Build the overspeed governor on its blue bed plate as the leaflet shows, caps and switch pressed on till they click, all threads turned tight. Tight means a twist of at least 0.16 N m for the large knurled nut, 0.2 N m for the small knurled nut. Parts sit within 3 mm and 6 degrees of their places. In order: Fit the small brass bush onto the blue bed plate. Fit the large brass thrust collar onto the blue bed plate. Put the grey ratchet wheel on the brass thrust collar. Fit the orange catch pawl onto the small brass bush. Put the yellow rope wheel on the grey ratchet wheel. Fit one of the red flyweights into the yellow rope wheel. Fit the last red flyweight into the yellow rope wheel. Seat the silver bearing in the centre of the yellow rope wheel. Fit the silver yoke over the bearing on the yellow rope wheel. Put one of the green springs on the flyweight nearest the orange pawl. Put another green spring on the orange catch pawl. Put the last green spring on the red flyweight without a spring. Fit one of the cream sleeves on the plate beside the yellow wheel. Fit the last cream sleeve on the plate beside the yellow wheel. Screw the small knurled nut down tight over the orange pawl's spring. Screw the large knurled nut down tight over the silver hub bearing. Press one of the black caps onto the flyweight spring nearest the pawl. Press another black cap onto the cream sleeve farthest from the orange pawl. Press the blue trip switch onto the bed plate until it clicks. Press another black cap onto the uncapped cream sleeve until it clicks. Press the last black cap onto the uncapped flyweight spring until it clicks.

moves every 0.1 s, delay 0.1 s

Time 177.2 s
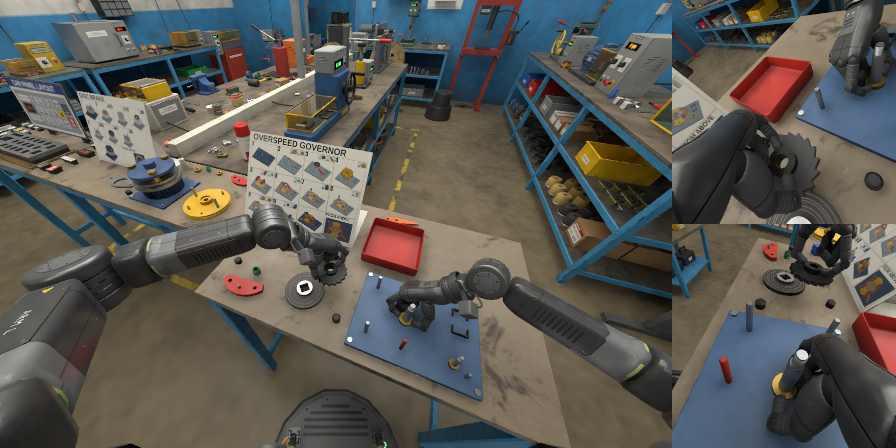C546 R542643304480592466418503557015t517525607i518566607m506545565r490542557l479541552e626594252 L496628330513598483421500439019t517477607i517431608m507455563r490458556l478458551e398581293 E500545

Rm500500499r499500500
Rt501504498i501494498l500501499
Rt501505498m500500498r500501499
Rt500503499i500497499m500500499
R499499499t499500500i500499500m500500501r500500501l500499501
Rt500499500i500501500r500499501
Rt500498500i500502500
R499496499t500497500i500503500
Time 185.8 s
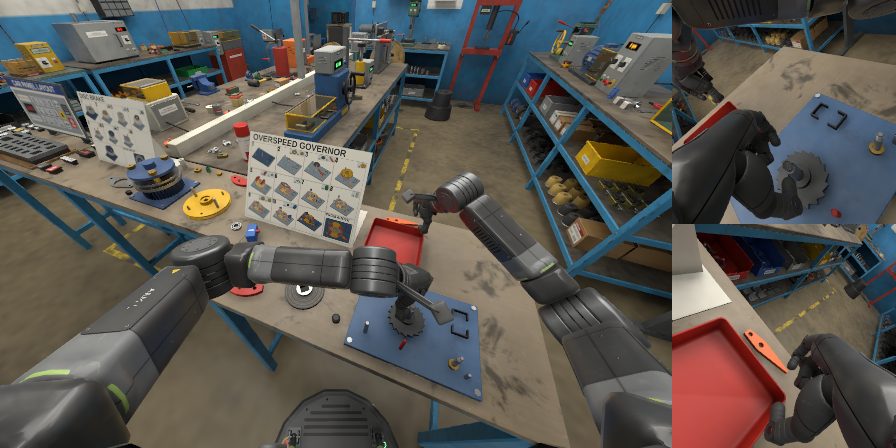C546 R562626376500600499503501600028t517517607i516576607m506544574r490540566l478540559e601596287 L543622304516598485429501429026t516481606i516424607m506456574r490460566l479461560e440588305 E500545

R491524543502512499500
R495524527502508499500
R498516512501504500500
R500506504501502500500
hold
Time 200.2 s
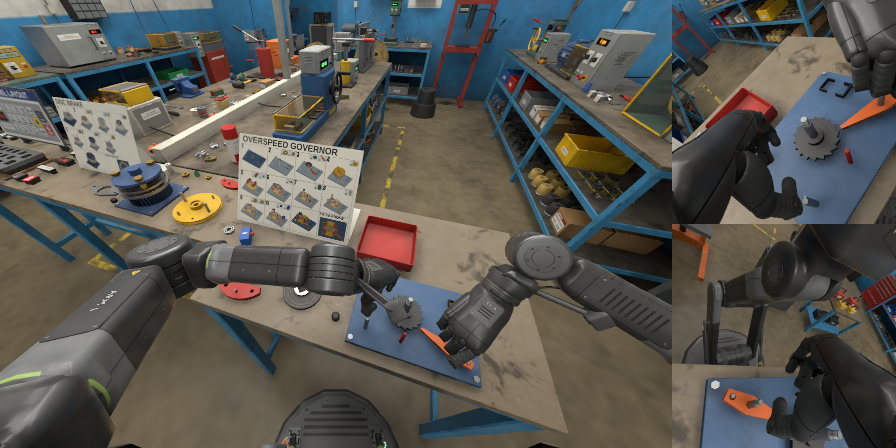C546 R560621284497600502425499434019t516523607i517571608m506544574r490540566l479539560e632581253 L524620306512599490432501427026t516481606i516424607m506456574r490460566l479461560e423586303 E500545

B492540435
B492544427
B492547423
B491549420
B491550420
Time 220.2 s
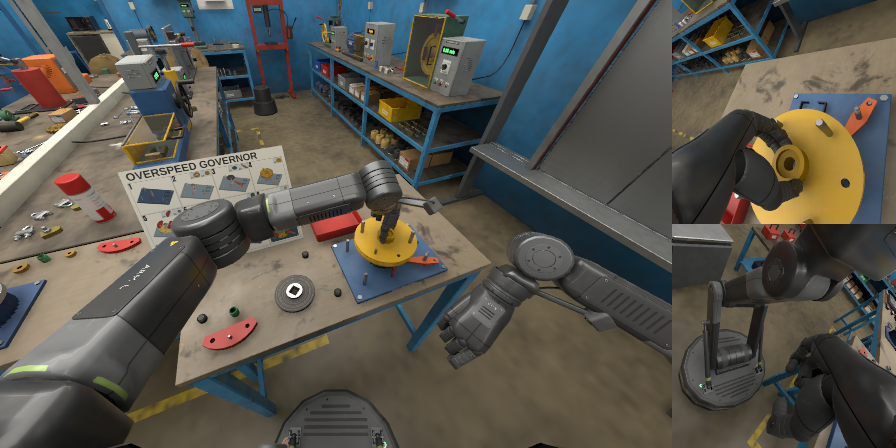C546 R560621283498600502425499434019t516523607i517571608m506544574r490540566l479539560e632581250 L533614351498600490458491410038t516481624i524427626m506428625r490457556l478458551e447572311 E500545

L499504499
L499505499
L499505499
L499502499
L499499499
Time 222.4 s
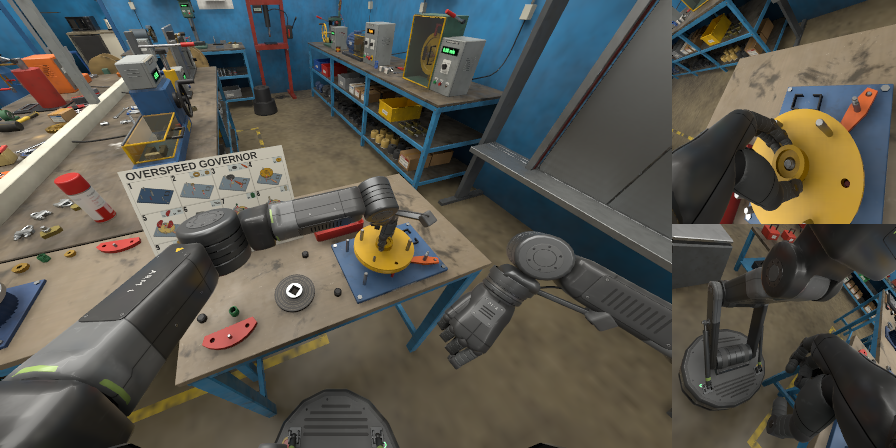C546 R560620283498600502425499434019t516523607i517571608m506544574r490540566l479539560e632581250 L533622351498600490458491410038t516481624i524427626m506428625r490457556l478458551e447575310 E500545

L499503499
L499503499t503458484
L499503499
L499502499
L499500499
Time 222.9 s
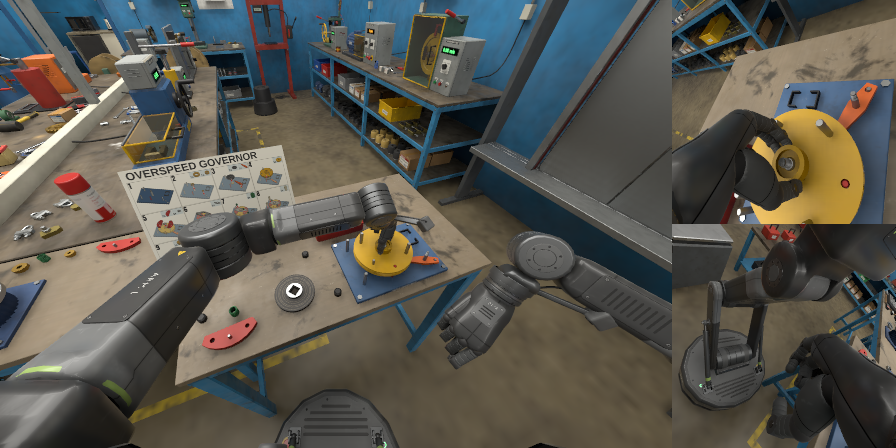C546 R560620283498600502425499434019t516523607i517571608m506544574r490540566l479539560e632581250 L533625351498600490458491410038t515481624i524427626m506428625r490457556l478458551e447577309 E500545

L499498499
L499497499
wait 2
L499498499t503467490i497519495m500516494
Lt501488498i499506499m500506498
Lt500501500i500499500m500499500
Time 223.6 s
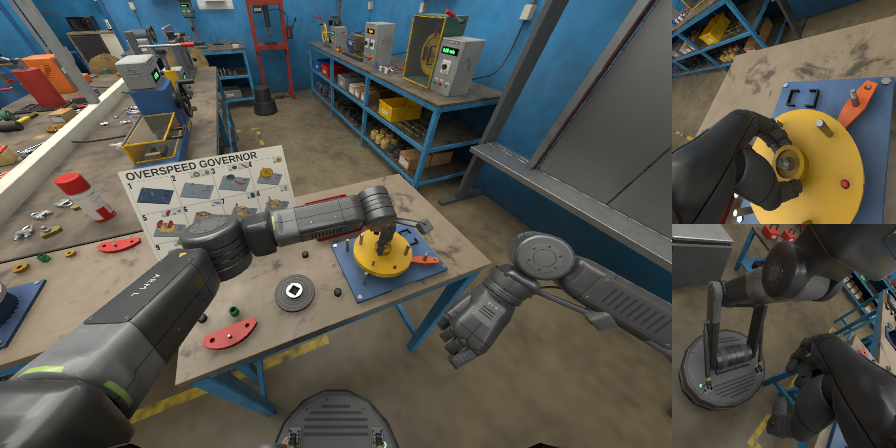C546 R560620283498600502425499434019t516523607i517571608m506544574r490540566l479539560e632581250 L533627352499600491458491410039t515481625i524427625m506428625r490457556l478458551e447578309 E500545

Lt500501500i500498500
Lt500501500i500498500m500498500
L498497498t500501500i500498500m500498500
L499493498t500505499i500495500m500495500r500501502l500501501
L499487499t500508499i500491499m500489499r500503503
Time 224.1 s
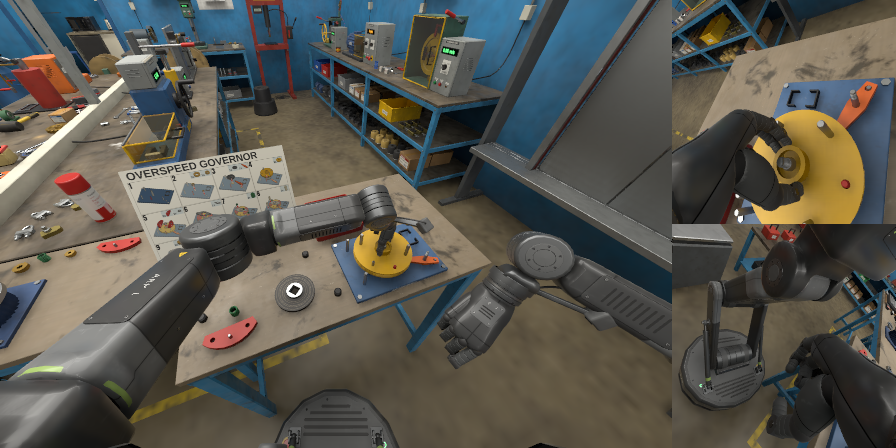C546 R560620284498600502425499434019t516523607i517571608m506544574r490540566l479539560e632581250 L533625352499600491458491410047t515485625i524422626m506423626r490458556l478459551e447578309 E500545

L499480499t500505500i500493500m500492500r500502506l500501504e500487503
L497474498500501500500t500501500i500498500m500497500l501501503
L490472495501504500500m500502500r500500503l501501506
L482475490501507500500r500500502
L468484482501513500500t500499500r500500502l500501504
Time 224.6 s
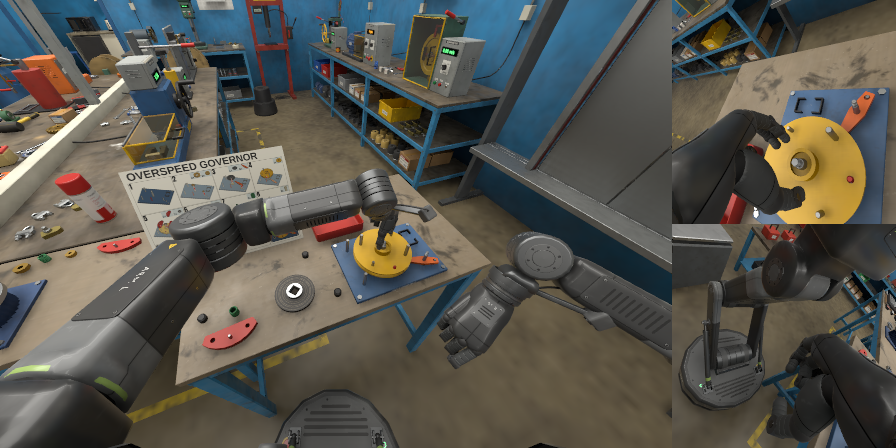C546 R560621284497600502425499434019t516523607i517571608m506544574r490540566l479539560e632581250 L531616351498600492455492411058t515490624i524417625m506417625r490460562l479461556e445573311 E500545

L457495475500519500500r500500502l500500502
L447503469500527500500r500500502
L442506466501533499500r500500502e430504481
L439507465501538499500
L439507465501541499500
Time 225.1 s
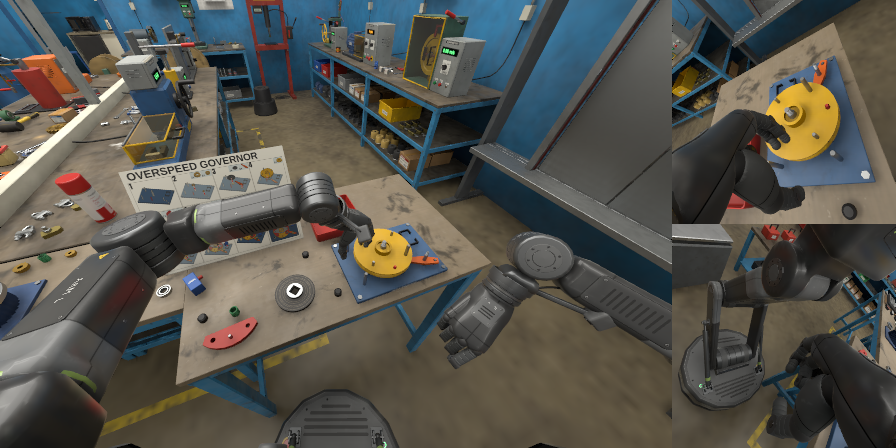C546 R561621284497600502425499434019t516523607i517571608m506544574r490540566l479539560e632581250 L508615337496600495422494437056t515489624i524417625m506418625r490460565l478461559e418574306 E500545

L441506466500542498500
L443506467500543498500
L444507467500543498500
L444507467500543498500
L442507467499543498500
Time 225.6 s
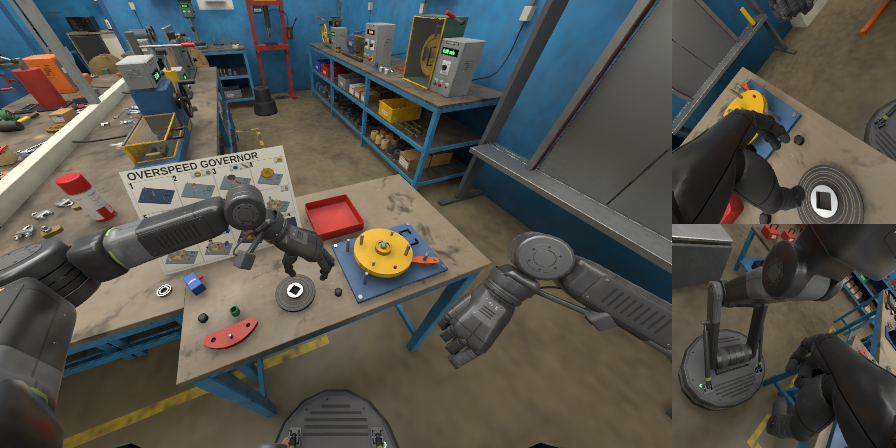C546 R561621284497600502425499434019t516523607i517571608m506544574r490540566l479539560e633580250 L480618320497600500400497505056t515489624i524417625m506418625r490460566l479461559e391574289 E500545

L441506467498544498500
L439507466498543498500
L437508465498542499500
L436509465498539499500e479491472
L439511466498535499500e480489471
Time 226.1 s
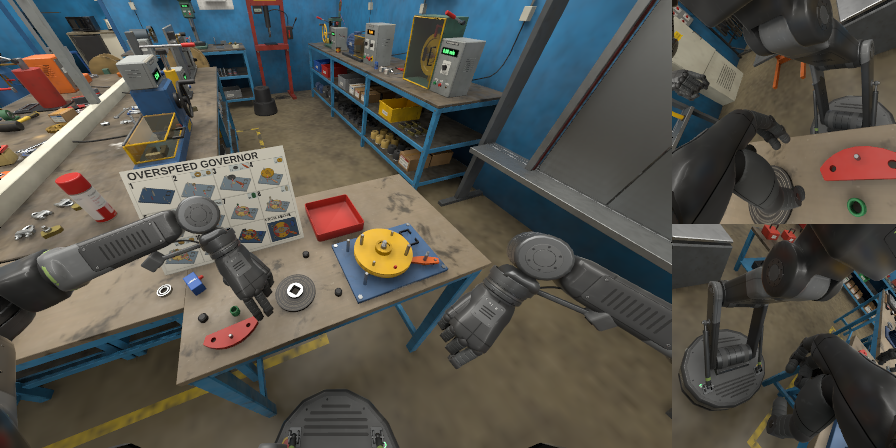C546 R561621284498600502425499434019t516523607i517571608m506544574r490540566l479539560e633581250 L450621303500600501429500570056t515489624i524417626m506418625r490460566l479461559e378574274 E500545

L450516472498526500500
L466520481498518500500
L482515490
L494506497499504501500
L499501500
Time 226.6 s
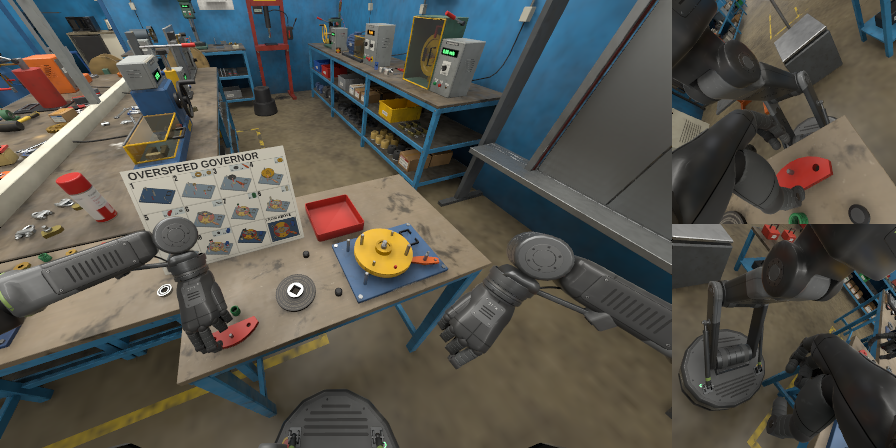C546 R561621284498600502425499434019t516523607i517571608m506544574r490540566l479539560e633581250 L432629292502600499456502590056t515489624i524417626m506418625r490460566l479461559e372571263 E500545

hold
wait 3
L501500501
L501501502
hold
hold
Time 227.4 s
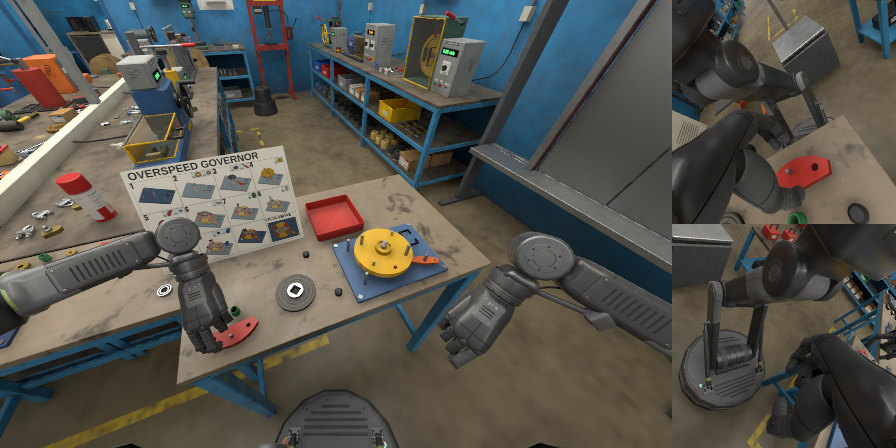C546 R561621284498600502425499434019t516523607i517571608m506544574r490540566l479539560e633581250 L432629292501600498457502590056t515489624i524417626m506418625r490460566l479461559e372571264 E500545

hold
L500509499
L501518498500499500500
L501523498
L501520499
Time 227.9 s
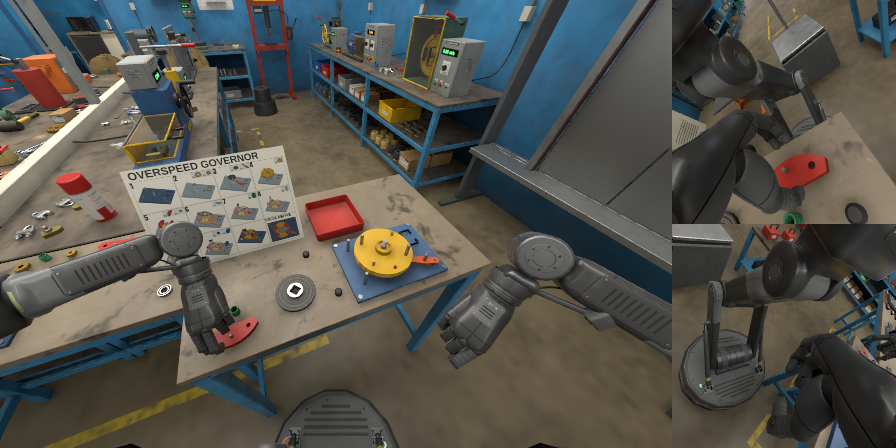C546 R561621284498600502425499434019t516523607i517571608m506544574r490540566l479539560e633581250 L432633292501600498456502590056t515489624i524417626m506418625r490460566l479461559e373573264 E500545

L501517500
L500512500501500500500t500497500i500503500m500503500
L500508500t500495500i500505500m500505500
L500505499t500495500i500505500
Lt500495500i500505500m500505500
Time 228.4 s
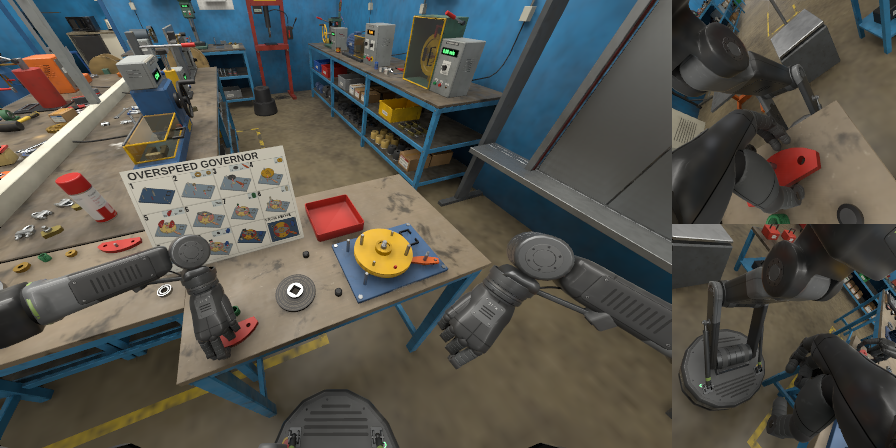C546 R561621284498600502425499434019t516523607i517571608m506544574r490540566l479539560e633581250 L433641292501600499456501590052t515487624i524420626m506420625r490460566l479461559e373576264 E500545

Lt500496500i500505500m500505500
Li500505500
Lt500496500i500506500m500499500
Lt500496500i500506500
Lt500495500i500506500
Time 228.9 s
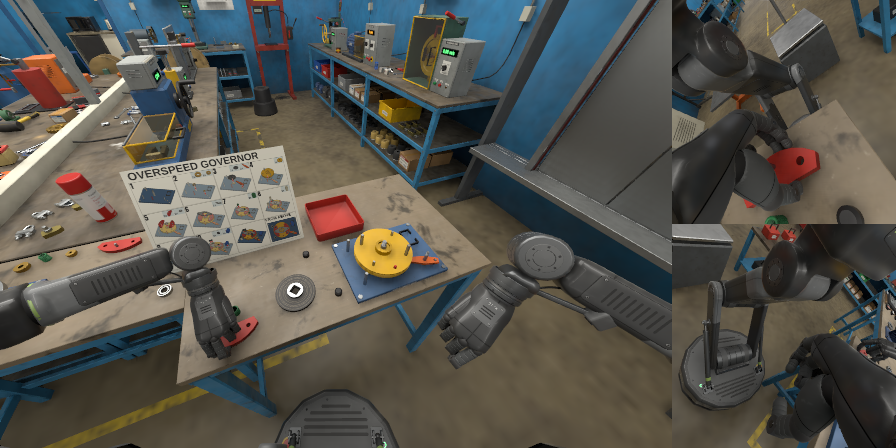C546 R561621284498600502425499434019t516523607i517571608m506544574r490540566l479539560e633581250 L433641292501600499456501590042t515483624i524428626m506424625r490460566l479461559e373576264 E500545

Lt500499500i500502500m500501500
Lt501484497i499508498m500508498r500500499l500500499
Lt503470492i498515496m500515496r500500497l500500497
Lt504460486i497520493m500519494l501500497
Lt504462486r500500497
Lt504461486i497522493m499519494r500500497l501499498
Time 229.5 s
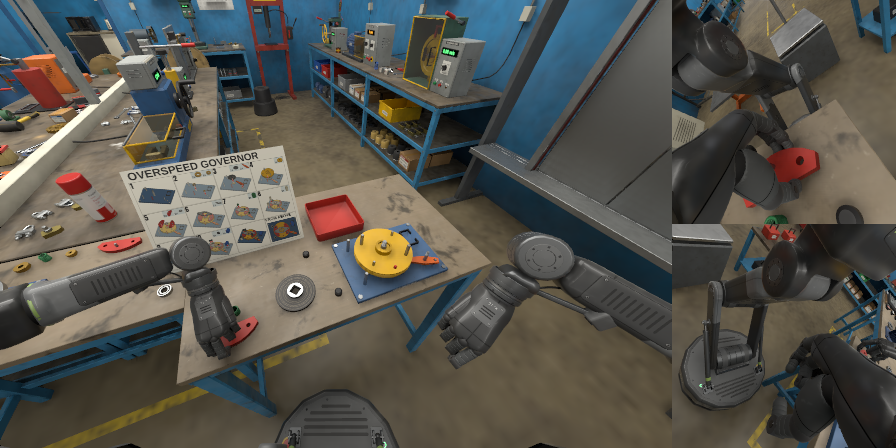C546 R561621284498600502425499434019t516523607i517571608m506544574r490540566l479539560e633581250 L433642292501600499456501590037t515480624i524431626m506425625r491460563l479461557e373576264 E500545

Ll500500498
L500497500r499500497l500500498
L500492500r499500497l500500498
L500485500
L500477500500499500500m500519493r500499498l500499498
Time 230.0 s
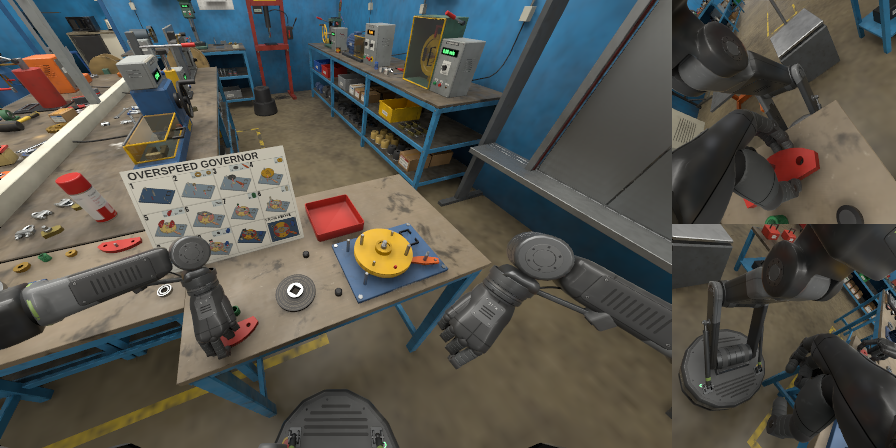C546 R561621284498600502425499434019t516523607i517571608m506544574r490540566l479539560e633581250 L433641292501600499456501590037t515480624i524431626m506426625r490460559l479460554e373576264 E500545

L500470500500497499500
L500463501500495499500
L501458500500493499500r500499499l500499499
L503454501500491499500
L512454505501489499500e498484502
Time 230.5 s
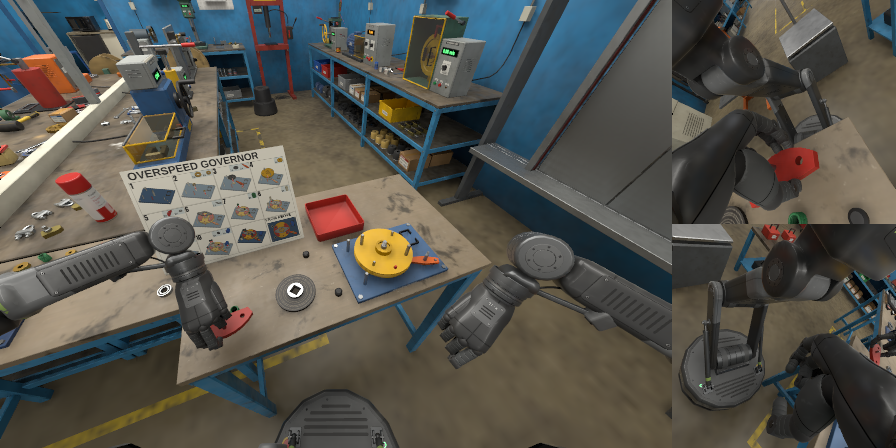C546 R561621284498600502425499434019t516523607i517571608m506544574r490540566l479539560e633581250 L433626292501600499450502587037t515480624i524431626m506426625r490459557l478459552e371570262 E500545

L527459513501486499500t505461485r500499499
L544471522501483499500
L556485528501481498500
L562495531501479498500
L564498531502478498500
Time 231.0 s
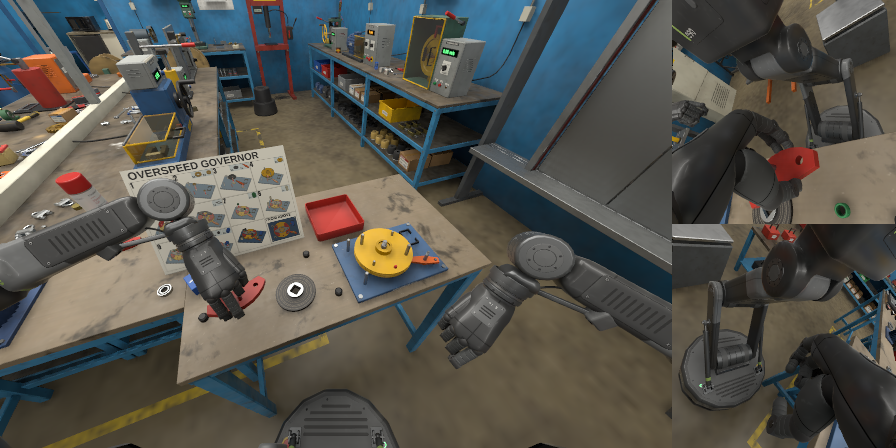C546 R561620284498600502425499434019t516523607i517571608m506544574r490540566l479539560e633581250 L448609300503600501430501571037t515480624i524431626m506426625r490458556l478458551e375568271 E500545

L564498531502476498500e531506537
L563498530503476498500e533503535
L564498531503475499500e535502534
L564498531503475499500e538501533
L564499531503475499500e540500531
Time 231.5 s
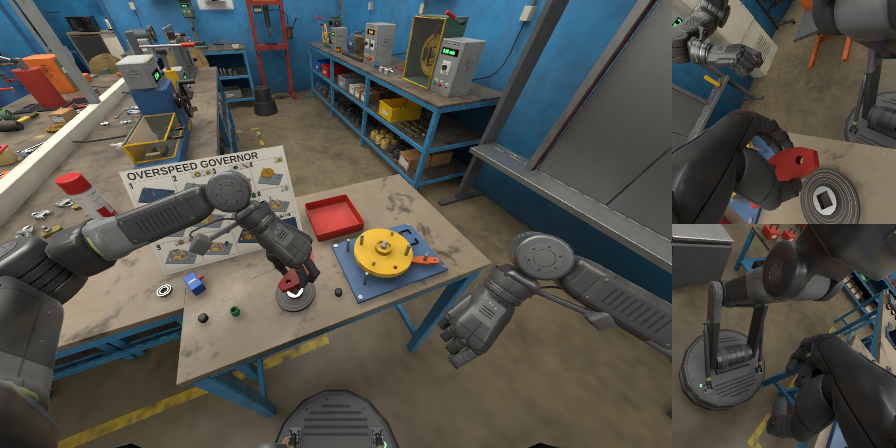C546 R561621284498600502425499434019t516523607i517571608m506544574r490540566l479539560e633581250 L480609316503600504408501538037t515480624i524431626m506426625r490458556l478458551e391571290 E500545

L564499531504476499500e545498530
L564498530504477499500e549496528
L563497530504477499500e552495525
L564498531503478499500e559494523
L563498531503480499500e560493518
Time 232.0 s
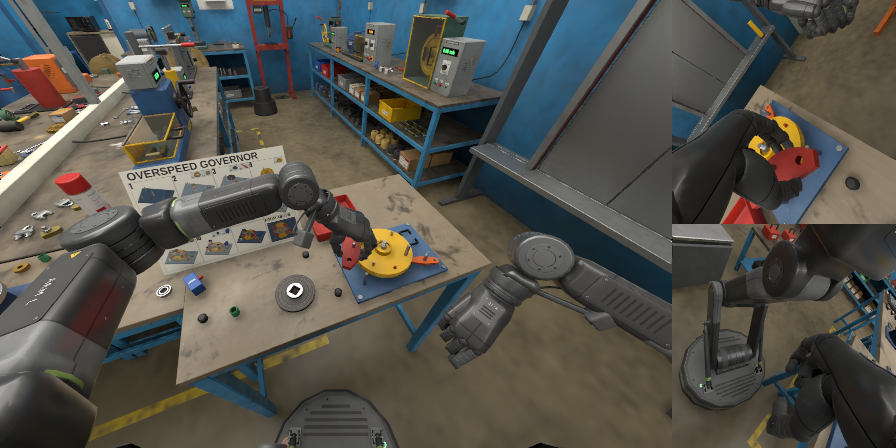C546 R561621284498600502425499434019t516523607i517571608m506544574r490540566l479539560e632581250 L512609332500600508400500498037t515480624i524431626m506426625r490458556l478458551e415570305 E500545

L562499531503482500500
L562498530504483500500
L554504526504486500500
L540512519503490500500e546494499
L522514512502494500500e529492499
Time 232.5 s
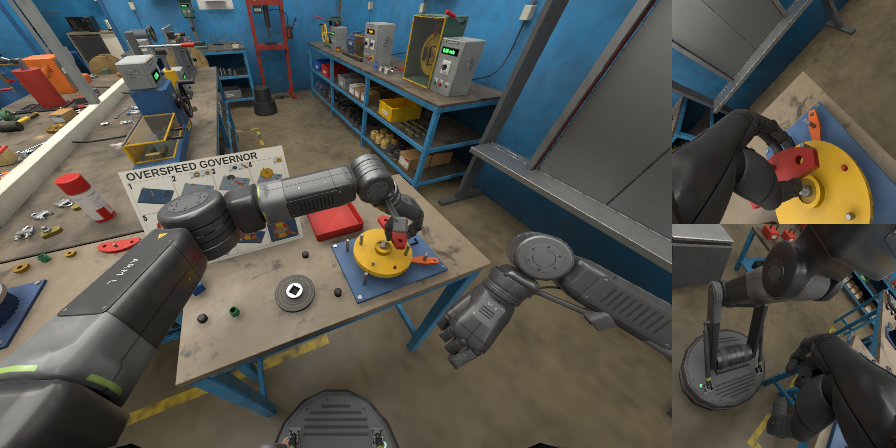C546 R560621284498600502425499434019t516523607i517571608m506544574r490540566l479539560e632581250 L543610348497599510405501468037t515480624i524431626m506426625r490458556l478458551e446567312 E500545

L508507506
hold
hold
hold
hold
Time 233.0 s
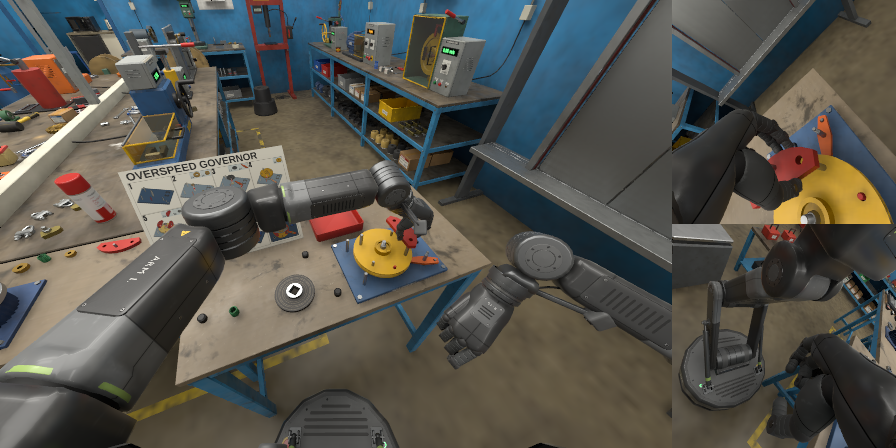C546 R560621284498600502425499434019t516523607i517571608m506544574r490540566l479539560e632581250 L549614351497599511407501463037t516480624i524431626m506426625r490458556l478458551e453565312 E500545

L499498499501500500500
L499498499502501500500
L498499499502502500500
L499501498502503500500
L499505498
